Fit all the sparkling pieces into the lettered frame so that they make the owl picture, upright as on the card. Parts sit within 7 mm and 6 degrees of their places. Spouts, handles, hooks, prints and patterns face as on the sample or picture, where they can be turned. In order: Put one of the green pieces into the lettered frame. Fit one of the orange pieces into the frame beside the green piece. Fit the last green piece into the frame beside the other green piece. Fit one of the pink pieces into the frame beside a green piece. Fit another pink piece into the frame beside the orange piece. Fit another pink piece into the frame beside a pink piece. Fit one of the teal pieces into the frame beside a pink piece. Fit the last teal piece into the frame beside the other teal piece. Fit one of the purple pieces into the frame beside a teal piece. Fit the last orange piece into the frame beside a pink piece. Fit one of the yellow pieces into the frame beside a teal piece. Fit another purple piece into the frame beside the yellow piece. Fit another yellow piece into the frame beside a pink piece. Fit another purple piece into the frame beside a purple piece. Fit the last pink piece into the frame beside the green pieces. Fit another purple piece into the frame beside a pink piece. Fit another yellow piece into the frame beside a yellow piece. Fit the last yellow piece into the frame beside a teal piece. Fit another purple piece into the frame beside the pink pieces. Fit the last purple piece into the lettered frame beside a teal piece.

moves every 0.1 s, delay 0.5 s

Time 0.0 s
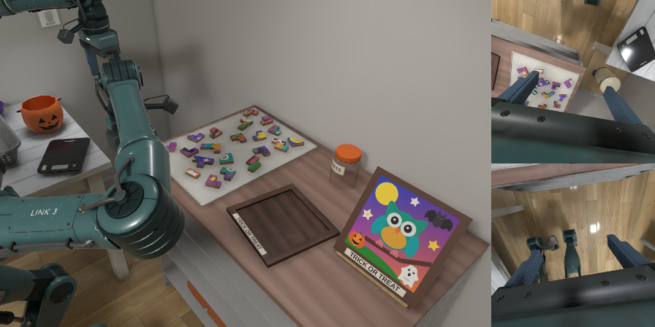C537 R446628405500600500571500430110e468585334 L410612480499600500428499570110e337568492

hold
B501500497
B503501490
B507502481
B511503471
B514504462
B517504453
B520505446
B522505440
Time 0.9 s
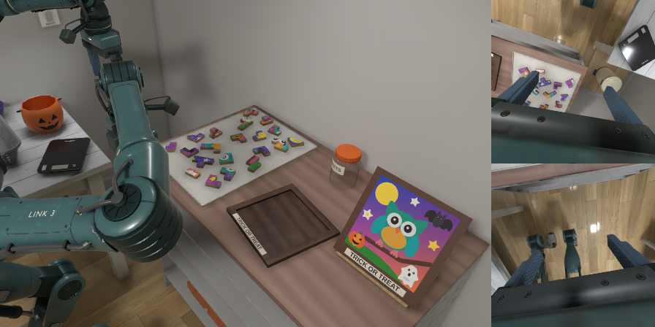C537 R447628403500600500569500428110e467585332 L414612480500600500430500572110e342568494

B524505433
B526506428
B527506424
B528506422
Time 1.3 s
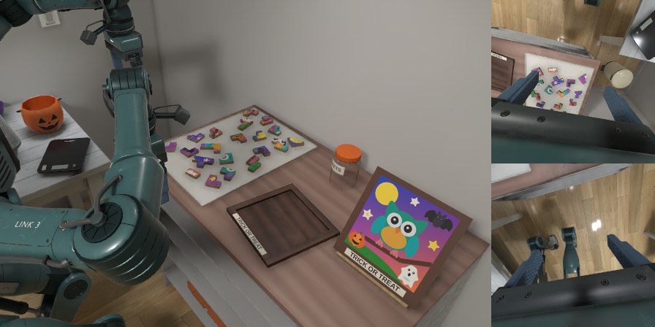C537 R453628395500600500558500419110e463585322 L431612475499600500441499581110e361568499

B528506422
B529506421
B529506421
B527506424
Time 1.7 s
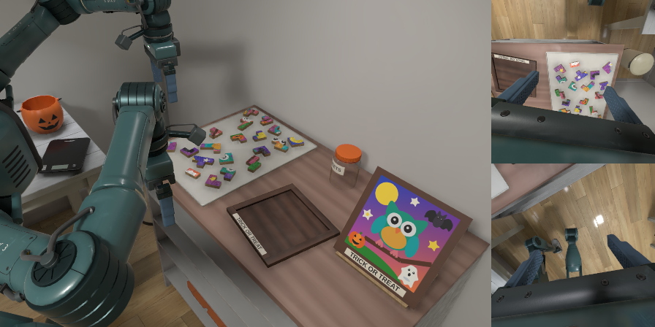C537 R461628381500600500539500408110e454585307 L456612464499600500460500592110e393568502

B526506427
B525506432
B523506437
B520505443
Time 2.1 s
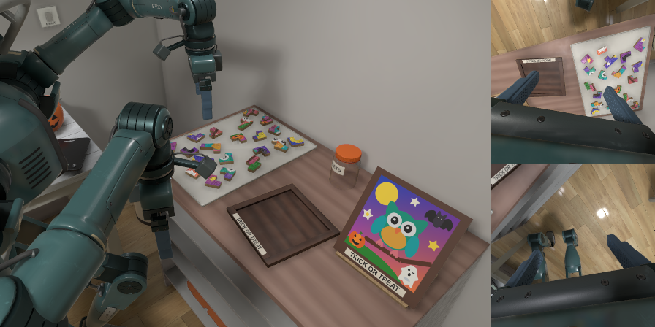C537 R465628363500600500516500401110e441585293 L481612445499600500483499599110e429568497

B517504451
B515503459
B512503468
B508503477
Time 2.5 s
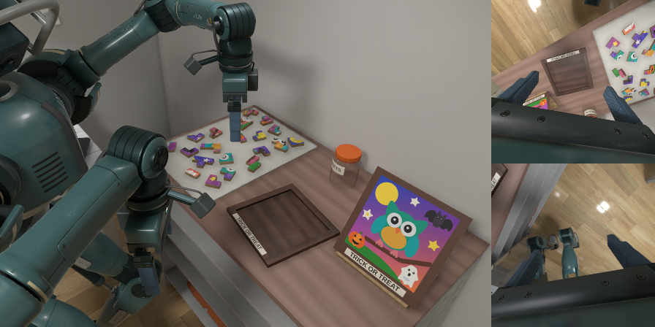C537 R465628348500600500495500400110e426585284 L498612424500600501505499600110e458568486

B505502487
hold
hold
hold
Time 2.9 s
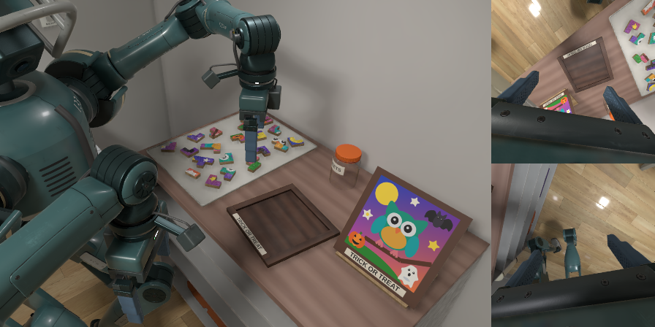C537 R464628338500600500482500402110e417585280 L506612409500600501518499598110e475568476

hold
hold
L496502506500497503490
L492505513500494506500
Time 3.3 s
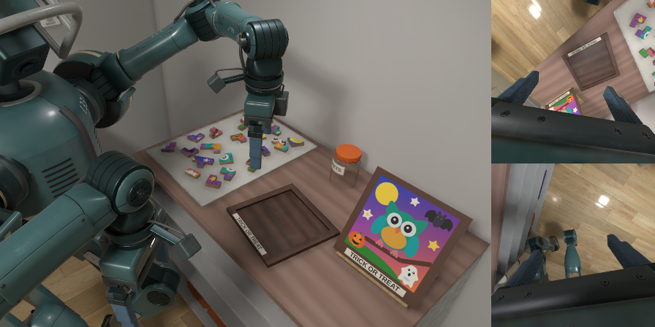C537 R463628336500600500479500402110e415585280 L507612407500600501520499598110e478568475

L488508522499491509500
L484509527498489511500
L483509528498488512500
L485509525498489511500
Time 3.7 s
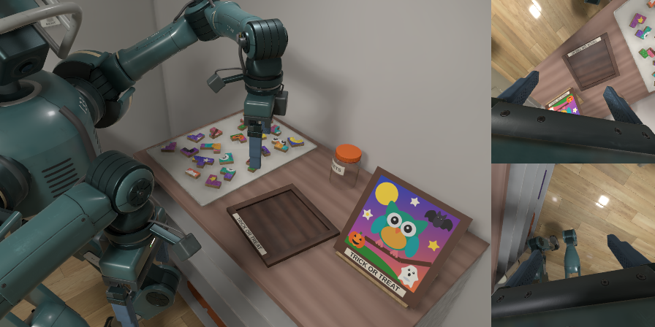C537 R463628336500600500479500402110e415585280 L506612408498600501518500598109e478569476

L489507518498492508500
L493504511499495505500
L496502506499498503500
hold
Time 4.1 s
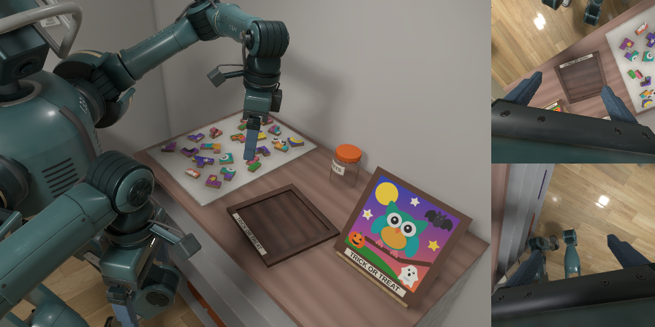C537 R463628336500600500479500402110e415585280 L500616419483598497502504600100e477573487

L500500500
hold
L501500500501499500478
L506500505501496500500
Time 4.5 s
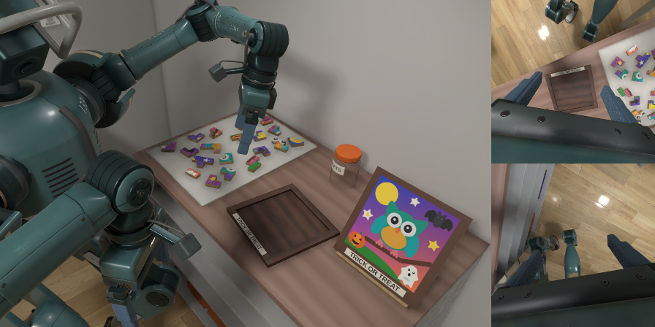C537 R463628336500600500479500402110e415585280 L496618424475596492493506600100e475576494

L512500511500493499500
L520504518500488499500e495501511
L527509524501483498500e494503513
L532514531501479498500e493507517
L535517536501476498500
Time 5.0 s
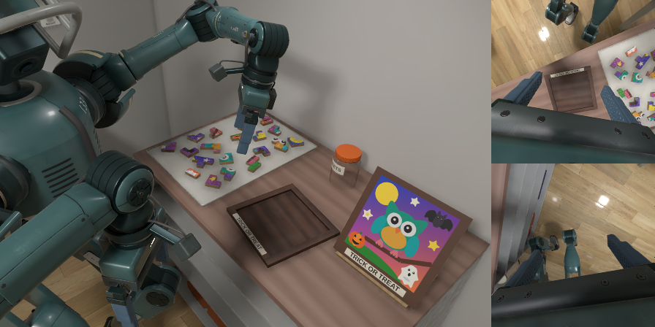C537 R463628336500600500479500402110e415585280 L497618425475596493492505600093e475576494

L536520542502474497500
L536522546502473497500
L533523549502473498500
L529523551503473498500
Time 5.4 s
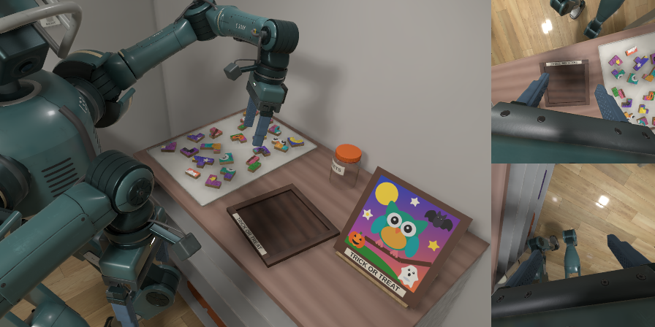C537 R463628336500600500479500402110e415585280 L507621434479597489471505596078e473578500

L525523553503473498500e490507515
L520523556503472498500
L514521557503473499500
L508522558503473499500
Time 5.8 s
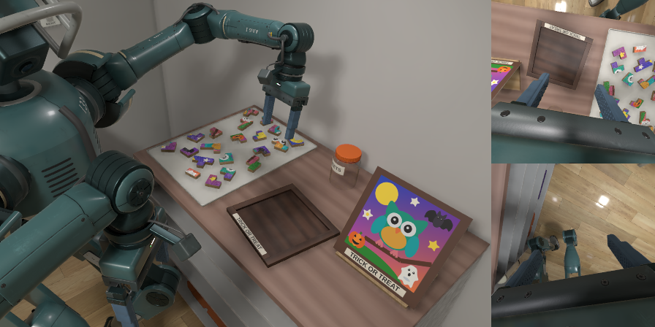C537 R463628336500600500479500402110e415585279 L522630453488598484436504577078e469584508

L501523558503473500500
L495523558503473500500
L488523557503473500500
L482523557503472501500
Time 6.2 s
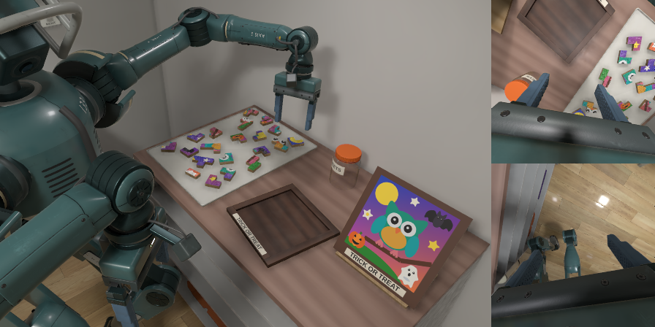C537 R463628336500600500479500402110e415585279 L532640477496599485410503543078e464588515

L477522554503473501500
L473523553503472501500
L469523551503472502500
L467523547503474502500
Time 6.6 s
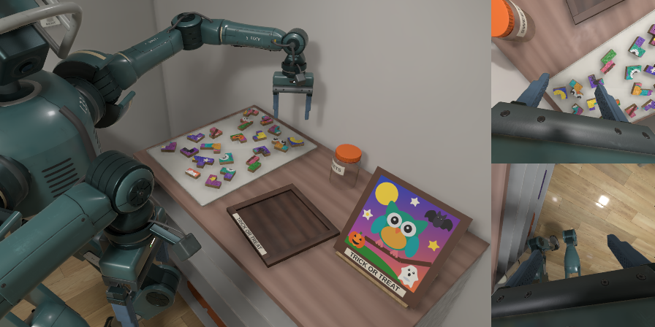C537 R463628336500600500479500402110e415585280 L532650503502599489400502503078e455594524

L466522543502475502500
L466521538501476502500
L471520531501480502500
L476518525501484502500
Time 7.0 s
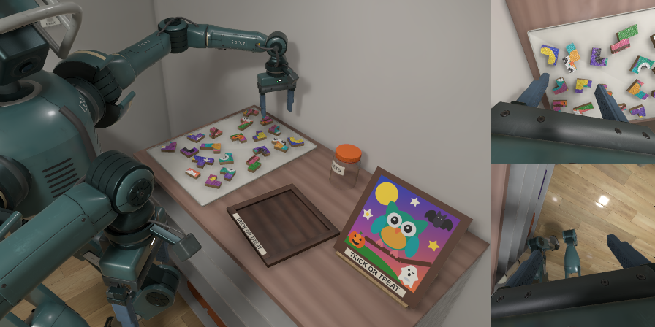C537 R463628336500600500479500402110e415585280 L521660527504600495408501461078e442601533

L483515517501489502500
L489512511501493501500
L494510505
L498508501500499500500
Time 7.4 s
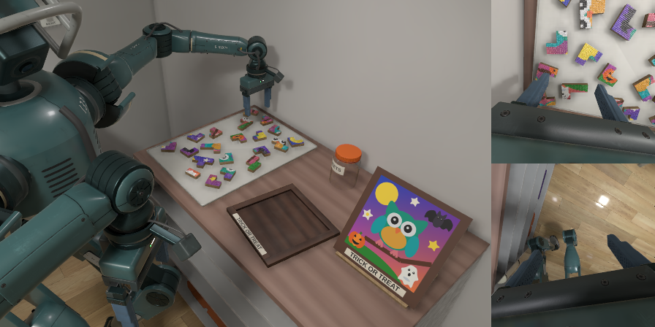C537 R463628336500600500479500402110e415585280 L506670545502600499429500430078e430606537

L501505500
L501502500
hold
hold
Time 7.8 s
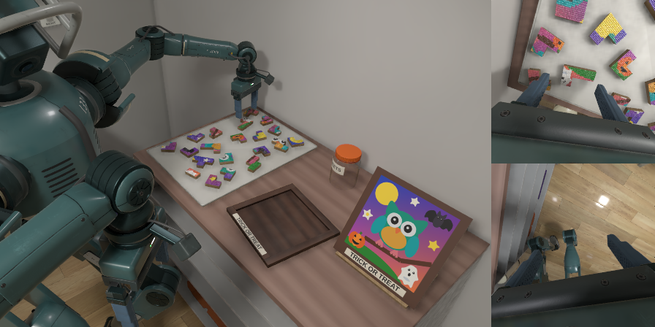C537 R463628336500600500479500402110e415585280 L499676552500600500440500420078e426607538

L498508493
L497517487500500501500
L498519491
L500515497
